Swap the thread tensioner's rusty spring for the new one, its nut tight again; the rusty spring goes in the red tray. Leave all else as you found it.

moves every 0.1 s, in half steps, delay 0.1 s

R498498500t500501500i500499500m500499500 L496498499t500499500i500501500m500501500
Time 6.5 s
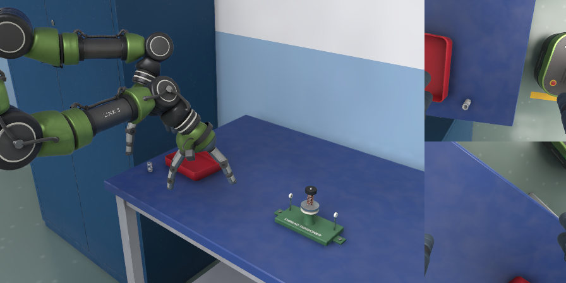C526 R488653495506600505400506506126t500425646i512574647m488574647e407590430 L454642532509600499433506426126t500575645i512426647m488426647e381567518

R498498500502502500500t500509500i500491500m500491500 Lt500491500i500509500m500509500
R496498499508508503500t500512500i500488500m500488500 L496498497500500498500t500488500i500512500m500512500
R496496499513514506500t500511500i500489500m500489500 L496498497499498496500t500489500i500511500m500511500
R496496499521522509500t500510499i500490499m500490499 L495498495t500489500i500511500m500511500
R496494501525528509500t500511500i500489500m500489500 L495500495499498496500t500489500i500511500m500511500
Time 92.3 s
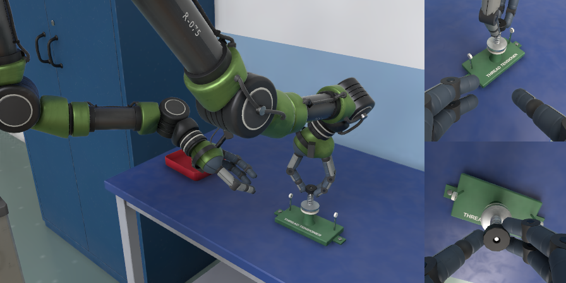C526 R552656488500600500595500468017t500482645i512516646m488516646e506577427 L516651488579562499499500400034t500526645i512475647m488475647e394593476

R498500500502562500500
R498500500500598500500
R498500500500626500500
R500500500500638500500t500508497i500494498m500494498
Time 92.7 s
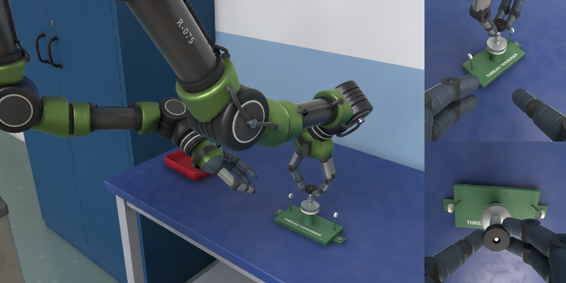C526 R552656488500600500577500437017t500482645i512516646m488516646e502580423 L516651488579562499499500400034t500526645i512475647m488475647e394593476

R500500500502642500500t500503499i500498499m500498499
R500500500502642500500t500501500i500499500m500499500
R500500500502640500500t500501500i500499500m500499500
R500500500504634499500t500499500i500501500m500501500
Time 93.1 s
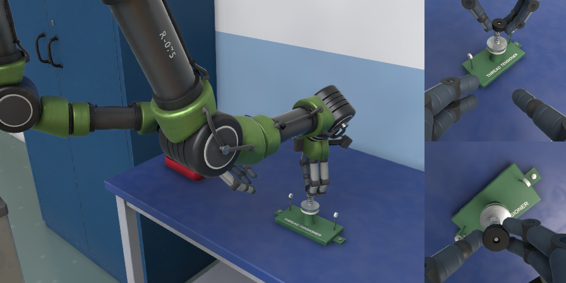C526 R552656488500600499509499400019t500481645i512516646m488517646e491587415 L516651488579562499499500400034t500526645i512475647m488475647e394593476

R500500502504610499500t500499500i500502500m500502500
R500498502504576497500t500495500i500507500m500506500
R498498502502516498500t500494500i500509500m500507500
R496500499500460498500t500496500i500509500m500507500
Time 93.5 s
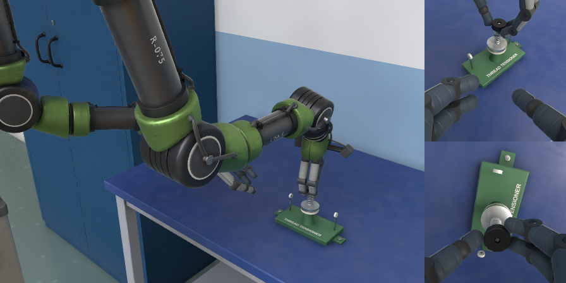C526 R553656488500600500453500412025t500478645i512519646m488521646e485590411 L516651488579562499499500400034t500526645i512475647m488475647e394593476

R496500499500410500500i500505500m500503500
R496498499500378500500i500501500
R498498500502362500500m500499500
R498496502502356498500i500499500
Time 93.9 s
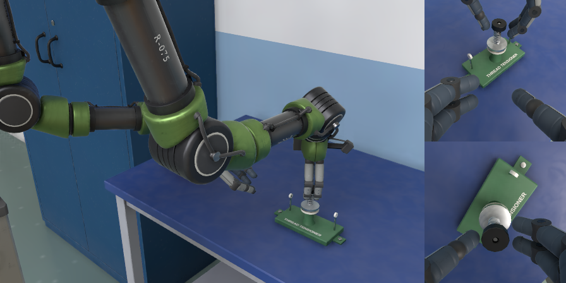C526 R552656488500600499500499400033t500475645i512526646m488525646e488589412 L516651488579562499499500400034t500526645i512475647m488475647e394593476

R498496502502354500500
R498496500502354500500
R498496500502354502500
R496496497502358502500t500503500i500498500m500498500
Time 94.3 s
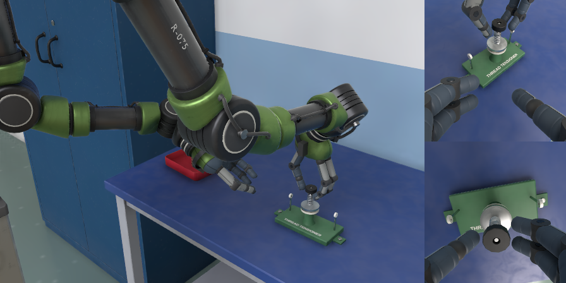C526 R552656488501600500574499432033t500475645i512525646m488524646e498583420 L516651488579562499499500400034t500526645i512475647m488475647e394593476

R496496499500382502500t500504500i500496500m500496500
R496496497500418502500t500504500
R496496499500480502500t500504500i500496500m500496500
R498498500500538500500i500496500m500496500
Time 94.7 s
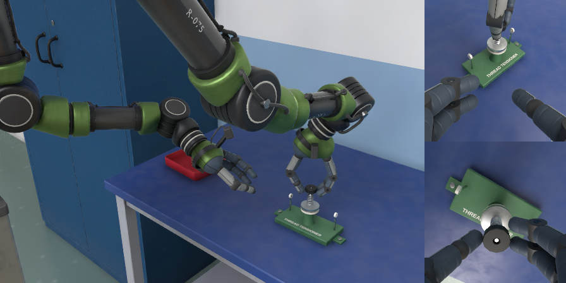C526 R552656488500600501599500488025t500479645i512522646m488521646e507575429 L516651488579562499499500400034t500526645i512475647m488475647e394593476

R498498500500590500500t500500501i500501500m500501500
R498498498500622500500t500504498i500498499m500497499
R498498500500638500500t500509497i500495499m500493498
R498498500500644500500t500513495i500491498m500490497
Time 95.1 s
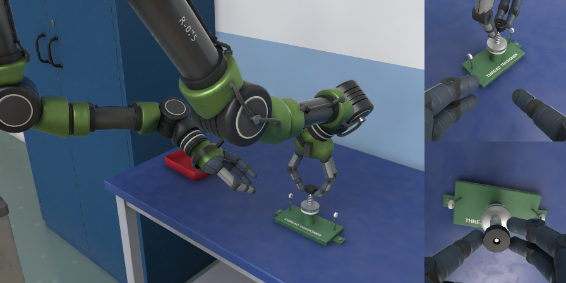C526 R552656488500600500582500443022t500481645i512520646m488519646e503579425 L516651488579562499499500400034t500526645i512475647m488475647e394593476

R500498502502646500500
R500498500502646500500t500512496i500492498
R502496500502642498500
R502496498502636498500t500510496m500494498
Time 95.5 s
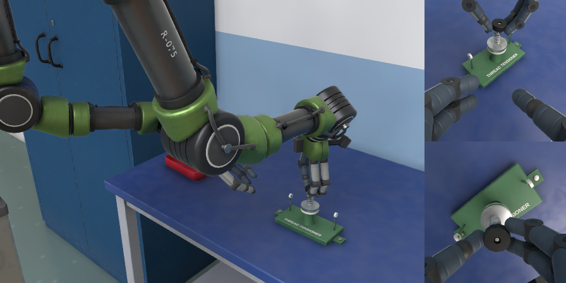C526 R552656488499600499514499401018t500482645i512518646m488517645e492587415 L516651488579562499499500400034t500526645i512475647m488475647e394593476

R500496500504614499500t500505498i500497499m500497499
R500496500504586499500t500499500i500501500m500501500
R500496500502530498500t500498500i500502500m500502500
R498498500500472498500t500497500i500503500m500503500
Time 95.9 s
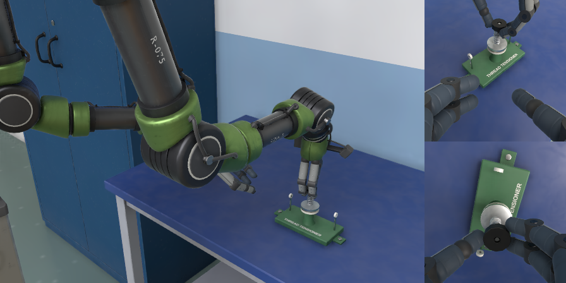C526 R552656488499600500454500411021t500481645i512519646m488518646e485590411 L516651488579562499499500400034t500526645i512475647m488475647e394593476

R498498500498418498500t500497500i500503500m500503500
R496500499500384498500i500503500
R498498500500366500500t500497500m500503500
R498498502502358500500
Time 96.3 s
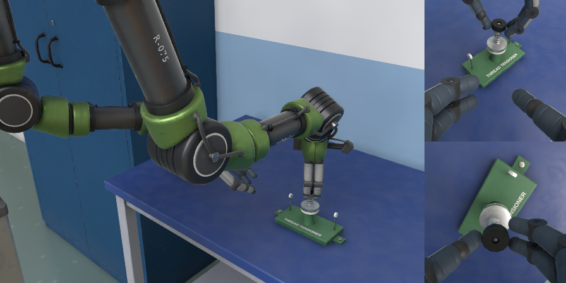C526 R552656488500600499496499400027t500478645i512522646m488521646e487589412 L516651488579562499499500400034t500526645i512475647m488475647e394593476

R498496500502354500500t500498501m500503501
R498496500502354500500
R498496500502354502500i500501501
R496496499500356502500t500502500i500499500m500499500
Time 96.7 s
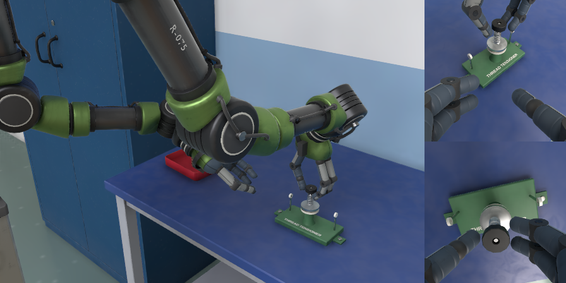C526 R552656488501600500571499429031t500475646i512523646m488524647e498584419 L516651488579562499499500400034t500526645i512475647m488475647e394593476

R496496497500376502500t500506500i500496500m500495500
R494496497500408502500i500495500
R496496497500466502500i500495500m500495500
R496498499500526500500t500503499i500499500m500499500
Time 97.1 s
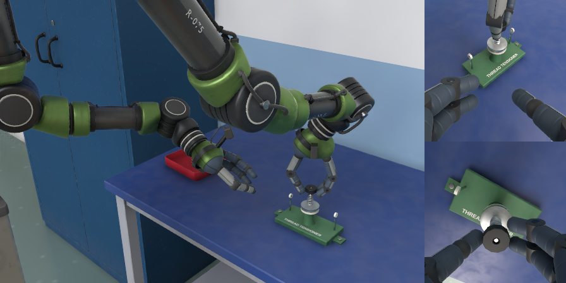C526 R552656488500600500599500488023t500480646i512520647m488520647e507575429 L516651488579562499499500400034t500526645i512475647m488475647e394593476

R498498500500582500500t500506497i500497498m500496498
R498498500500618500500t500507497i500497498m500495498
R500498500500636500500t500503498i500499499m500498499
R500496500502642500500t500505498i500498499m500497499
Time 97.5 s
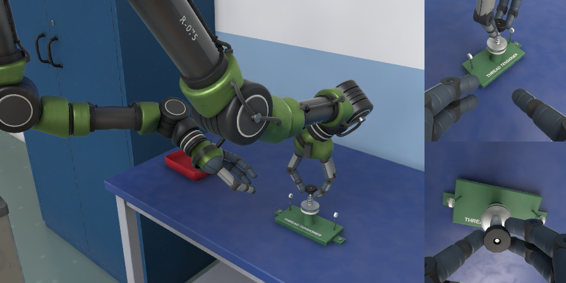C526 R552656488500600499585499447019t500482645i512518645m488518646e504579425 L516651488579562499499500400034t500526645i512475647m488475647e394593476

R500496500502644500500t500507498i500497499m500496499
R500496500502646500500t500508497i500496499m500495498
R500496500502644500500t500509497i500495499m500494498
R500496498502640498500t500510496i500494498m500493498
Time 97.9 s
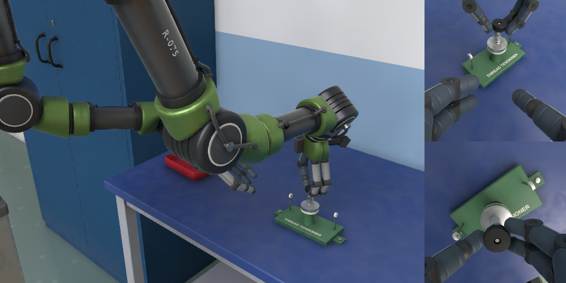C526 R552656488499600499519499402018t500482644i512518645m488518646e493586416 L516651488579562499499500400034t500526645i512475647m488475647e394593476

R500496500504620497500t500505498i500497499m500497499
R500496500504594497500t500500501i500501500m500501500
R498496500503544496500t500498500i500502500m500502500
R498496500500484498500t500497500i500503500m500503500
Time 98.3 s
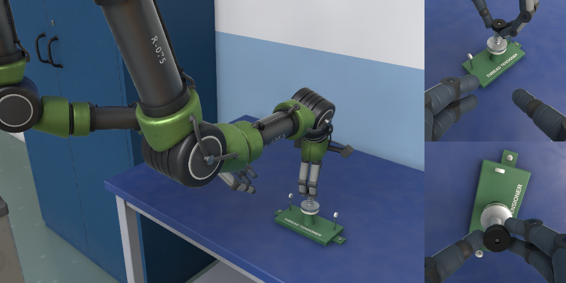C526 R553656488499600500455500411020t500481645i512518645m488519646e485589411 L516651488579562499499500400034t500526645i512475647m488475647e394593476

R498498500498428498500t500497499i500504500m500503500
R498498500500388500500
R498498500500368500500t500497500i500502500m500502500
R498496502502358500500
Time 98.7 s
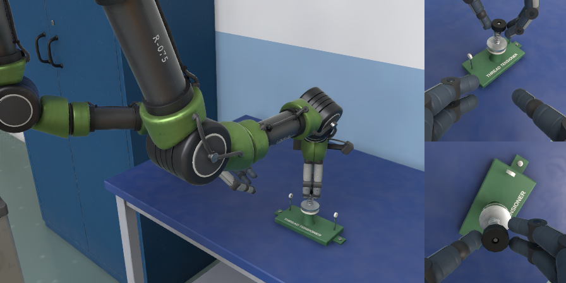C526 R552656488500600499492499400027t500478644i512522646m488522646e487589412 L516651488579562499499500400034t500526645i512475647m488475647e394593476

R498496500502354500500m500501500
R498496500502354500500t500499501i500501501m500501501
R498496500502354500500t500499501i500502501m500502501
R496498499502354502500t500499501
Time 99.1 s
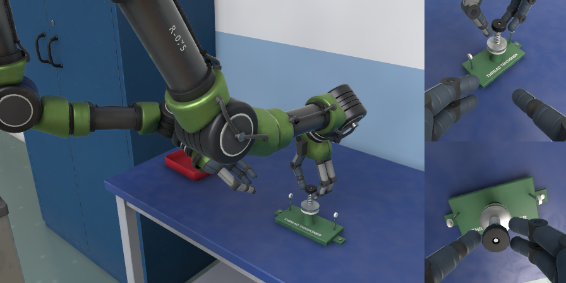C526 R552656488501600499568499426030t500476645i512523646m488523646e497584419 L516651488579562499499500400034t500526645i512475647m488475647e394593476

R496496499500372502500t500504500i500496500m500495500
R494496497500402502500t500505500
R496496497500436502500t500505500m500495500
Rt500501500i500499500m500499500
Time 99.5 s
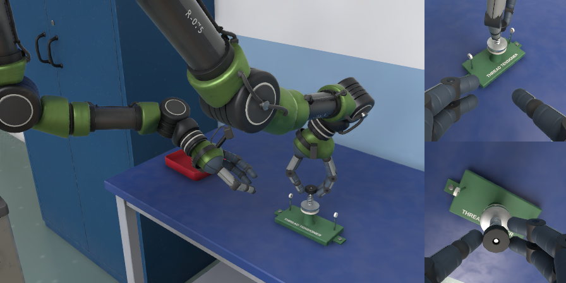C526 R552656488500600500599500486024t500479645i512520646m488520647e507576429 L516651488579562499499500400034t500526645i512475647m488475647e394593476

Rt500505498i500497499m500496499
Rt500510496i500493498m500492497
Rt500512495i500491497m500491496
Rt500511496m500491497
Rt500511496m500491497
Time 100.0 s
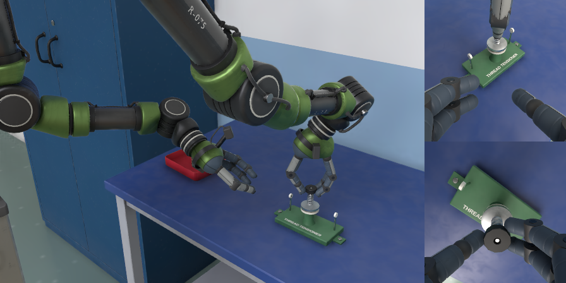C526 R552656488500600500600500496019t500482644i512517646m488518646e509573431 L516651488579562499499500400034t500526645i512475647m488475647e394593476

hold
hold
R501496496
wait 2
R500496498500532500500
R500496498500566500500
R500496498500604500500
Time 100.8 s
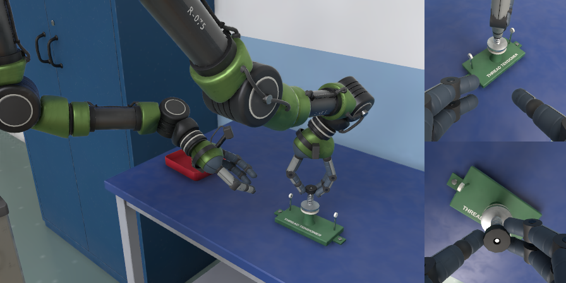C526 R552656488500600500599500488019t500482644i512517645m488518646e508574431 L516651488579562499499500400034t500526645i512475647m488475647e394593476

R500496498500626500500
R500496498500640500500
R500496498502646500500
R500496498502648500500
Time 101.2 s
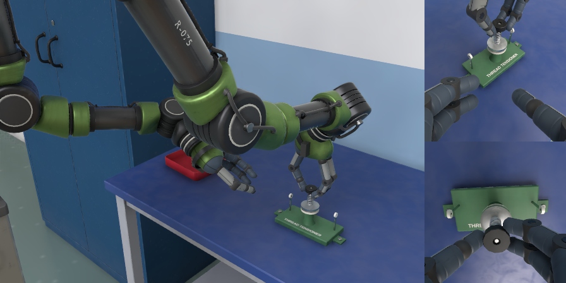C526 R552656488500600499568499427018t500481644i512516645m488517646e501581422 L516651488579562499499500400034t500526645i512475647m488475647e394593476

R500496498502648500500
R500496498502642500500
R500496498502636498500t500510497i500495499m500493498
R500496498504614499500t500504499i500498499m500497499
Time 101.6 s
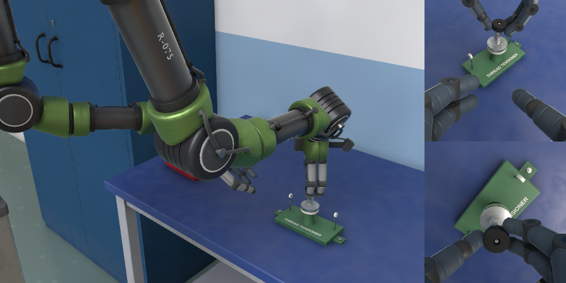C526 R553656488499600499493499400018t500481644i512516645m488517646e490588414 L516651488579562499499500400034t500526645i512475647m488475647e394593476

R500496500504584497500t500499500i500501500m500501500
R498496500502526498500t500498500i500502500m500502500
R498496500500468498500t500497500i500503500m500503500
R498498500500414498500t500497500i500503500
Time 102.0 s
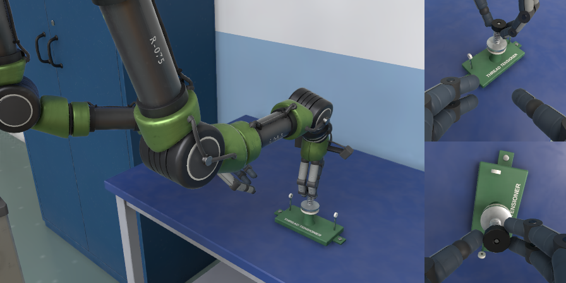C526 R553656488500600500455500411022t500479645i512518646m488519646e484590411 L516651488579562499499500400034t500526645i512475647m488475647e394593476

R498500500500382498500m500502500
R498498500502364500500
R498496502502356500500i500502500m500502500
R498496502502354500500t500499500i500503500m500502500
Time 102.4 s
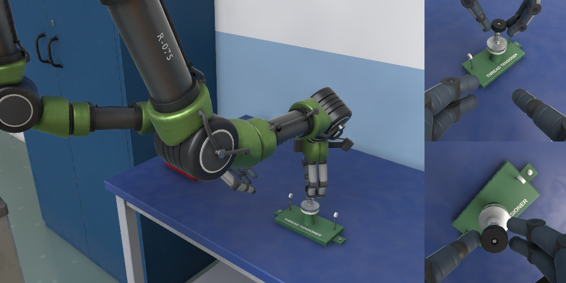C526 R552656487500600499518499402027t500477645i512520646m488522646e490588413 L516651488579562499499500400034t500526645i512475647m488475647e394593476

R498496500502354500500i500503501m500502500
R496496499502354500500t500499500
R496496497500356502500t500501501i500499501m500498501
R494496497500380502500t500504500i500496500m500496500
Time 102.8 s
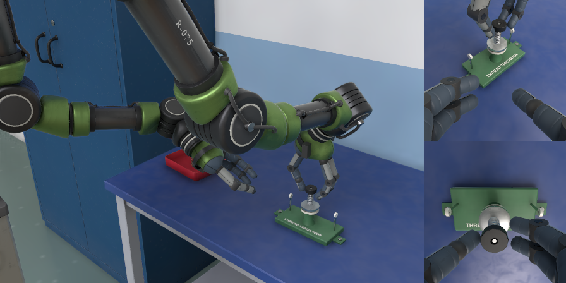C526 R552656487501600500585499447031t500476645i512523646m488523646e501581422 L516651488579562499499500400034t500526645i512475647m488475647e394593476

R496496497500412502500t500504500i500495500m500495500
R496496499500474502500t500501500i500499500m500499500
R498496500500532500500t500504499i500497499m500496499
R498498500500586500500t500509497i500493498m500493498
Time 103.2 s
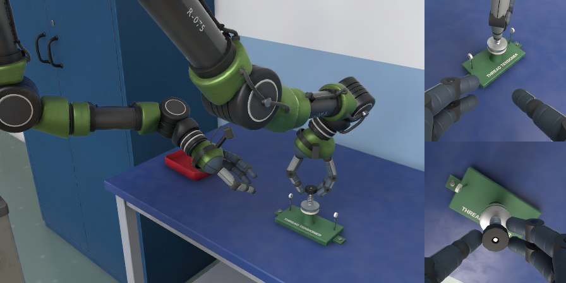C526 R552656488500600500599500487024t500479645i512520646m488520647e508575430 L516651488579562499499500400034t500526645i512475647m488475647e394593476

R498498500500620500500t500513495i500490497m500490497
R500498500500638500500
R500498500502644500500t500512496m500493498
R502498500502644500500
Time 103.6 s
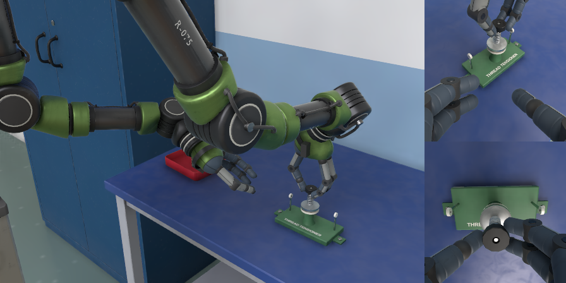C526 R552656488500600499571499429018t500481644i512517646m488516646e501581422 L515651488579562499499500400034t500526645i512475647m488475647e394593476

R502498500502646500500
R502496500502642500500
R502496498502638498500
R502496500502618498500t500505498i500496499m500497499
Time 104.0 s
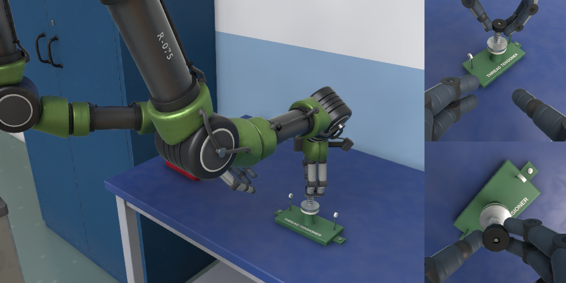C526 R552656488499600499496499400018t500481644i512517646m488516646e490588414 L515651488579562499499500400034t500526645i512475647m488475647e394593476

R502496500503590496500t500499500i500501500m500501500
R502496500503536496500t500498500i500502500m500502500
R500498498502478498500t500497500i500503500m500502500
R498498498500424500500t500497500i500503500m500503500
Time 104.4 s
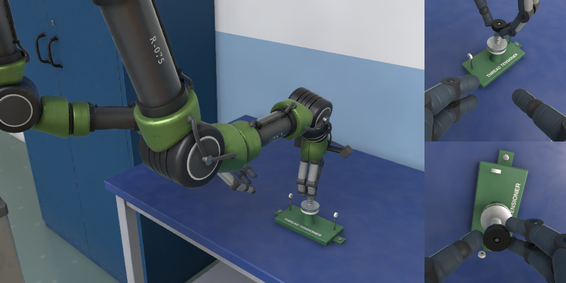C526 R553656488500600500454500411022t500479645i512519646m488518646e484590411 L516651488579562499499500400034t500526645i512475647m488475647e394593476

R498500498500386500500
R498500500500366500500t500499500m500503500
R498498502502356498500t500499500i500502500m500503500
R496496501502354500500m500503500
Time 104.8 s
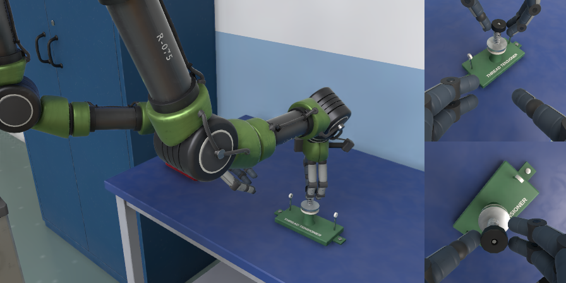C526 R553657487500600499514499401027t500477645i512522646m488521646e489588413 L516651488579562499499500400034t500526645i512475647m488475647e394593476

R496496499502354500500t500499500
R496496499502354502500i500501500
R496496499502354502500t500499501
R496496499500374502500t500503500i500496500m500496500
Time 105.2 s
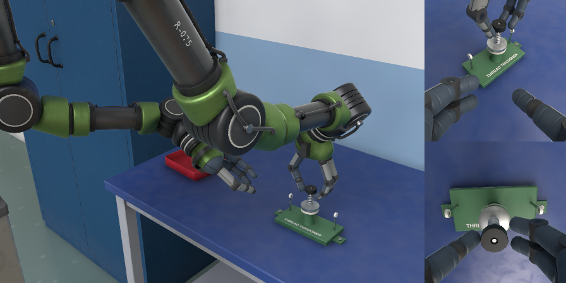C526 R552657487501600500583499444030t500476645i512523646m488523646e501582422 L516651488579562499499500400034t500526645i512475647m488475647e394593476

R496496499500404502500t500504500
R496496497500462502500t500504500m500496500
R496496499500522500500t500499500i500501500m500501500
R498498498500578500500t500503499i500498499m500498499
